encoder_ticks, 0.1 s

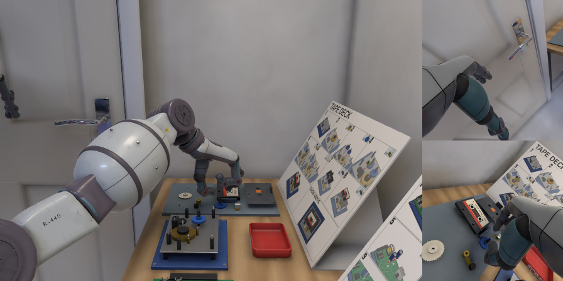R joints 12 27 16 101 1 -76 38, 590 -607 847, 5 -6 -100, 66 -74 8, 14, tips 24 34 133, 26 82 136, 9 54 93. L joints 15 -13 -39 140 -33 -115 14, 411 -63 1054, 0 0 -100, -100 0 0, 119, tips 21 13 152, 30 -130 154, 6 -130 154. Torso joints 553. Camera -200 -844 1215, 92 30 -26, 31 -95 -1
2189,2353,2229,3199,2060,1185,2477,14,24,34,133,26,82,136,9,54,93,2214,1897,1601,3636,1670,736,2210,119,21,13,152,30,-130,154,6,-130,154,553

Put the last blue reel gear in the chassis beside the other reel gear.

2192,2346,2228,3196,2044,1181,2490,12,24,35,133,26,80,136,9,54,93,2214,1897,1601,3636,1671,737,2210,119,21,13,152,30,-130,154,6,-130,154,553
